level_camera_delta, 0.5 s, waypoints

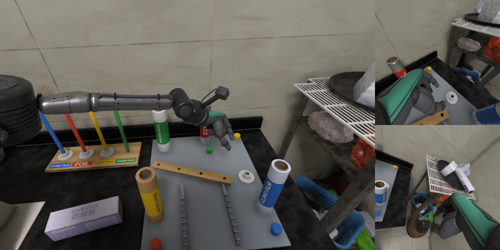R 399 223 155, 0 100 0, 45 0 89, 11, tips 14 28 124, 15 65 125, 7 44 74, -10 41 66, -22 39 60. L 123 394 436, 49 82 -30, -37 -11 -92, 23, tips 15 -20 125, 15 -74 126, 6 -43 74, -10 -40 66, -21 -39 59. Base. Head 19 32. Camera 1355, -2 60 80, 100 3 0

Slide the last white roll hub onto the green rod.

R500500500500500500501t499500500i500500501m500500500r500500499l500500500 L564583489511530493501t500501500i500500500m500500500r500500500l500500500 B500500500
